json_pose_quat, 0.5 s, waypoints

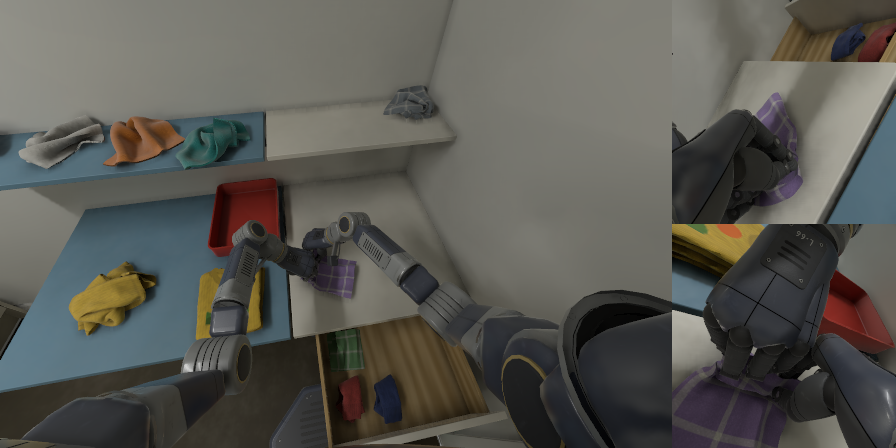R 546 -24 783, 0 1 -100, 45 89 1, 0, tips 16 42 123, 22 53 126, 8 52 126, -12 47 122, -28 49 109. L 482 15 783, 13 -13 -98, 45 89 -6, 0, tips 12 -47 123, 21 -45 124, 3 -52 127, -13 -47 122, -27 -48 109. Base. Head -10 52. Camera 113 -18 1519, 60 -10 -79, -17 -98 0
{"right": {"position": [0.546, -0.024, 0.783], "rotation": [0.001, 0.231, 0.973, 0.005], "gripper": 0.000, "thumb": [0.016, 0.042, 0.123], "index": [0.022, 0.053, 0.126], "middle": [0.008, 0.052, 0.126], "ring": [-0.012, 0.047, 0.122], "little": [-0.028, 0.049, 0.109]}, "left": {"position": [0.482, 0.015, 0.783], "rotation": [0.077, 0.231, 0.969, -0.048], "gripper": 0.000, "thumb": [0.012, -0.047, 0.123], "index": [0.021, -0.045, 0.124], "middle": [0.003, -0.052, 0.127], "ring": [-0.013, -0.047, 0.122], "little": [-0.027, -0.048, 0.109]}, "base": [0.000, 0.000, 0.000], "head": [-0.174, 0.906]}

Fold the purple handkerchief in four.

{"right": {"position": [0.547, -0.021, 0.784], "gripper": 0.040, "thumb": [0.015, 0.018, 0.124], "index": [0.021, 0.074, 0.125], "middle": [0.004, 0.075, 0.125], "ring": [-0.013, 0.070, 0.122], "little": [-0.029, 0.073, 0.110]}, "left": {"position": [0.483, 0.015, 0.784], "gripper": 0.038, "thumb": [0.015, -0.018, 0.125], "index": [0.021, -0.071, 0.126], "middle": [0.004, -0.074, 0.125], "ring": [-0.013, -0.069, 0.122], "little": [-0.028, -0.075, 0.109]}}
